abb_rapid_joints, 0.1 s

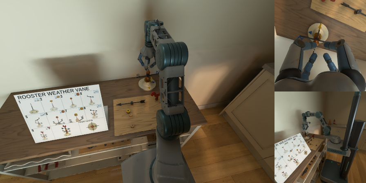R joints 19 -15 26 72 1 75 -66, 682 -84 222, 11 -1 -99, 48 88 5, 37, tips 0 -28 157, 29 0 158, 0 28 158, -29 0 158. Torso joints 573. Base. Head -13 48. Camera 16 145 723, 65 -15 -75, -23 -97 0
MoveAbsJ [18.6,-15.2,25.9,72.0,1.1,75.5,-65.7], vmax, fine, tool0;
g_MoveTo 37.5;
Set_thumb [0.0,-28.3,157.0];
Set_index [28.7,0.0,157.9];
Set_middle [0.0,28.1,157.7];
Set_ring [-28.6,0.0,157.9];
Set_torso [573.2];
Set_base [0.0,0.0,0.0];
Set_head [-13.2,48.3];

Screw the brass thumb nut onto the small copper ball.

MoveAbsJ [27.1,-31.4,11.9,93.9,5.1,58.1,-62.1], vmax, fine, tool0;
g_MoveTo 37.8;
Set_index [28.7,0.0,158.1];
Set_middle [0.0,28.0,157.9];
Set_ring [-28.5,0.0,158.1];
Set_head [-13.3,48.3];
